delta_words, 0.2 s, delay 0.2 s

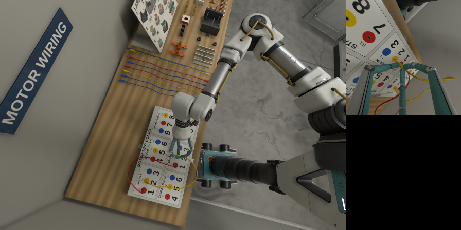R 120 749 -12, 6 77 -64, 6 -64 -77, 10, tips 0 -20 200, 8 1 197, -7 1 196. Base. Camera 847, 11 96 24, 99 -12 0

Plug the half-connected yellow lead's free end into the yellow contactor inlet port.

R right 0 tipaway 0 close 1i487498496m514499495 B500500500
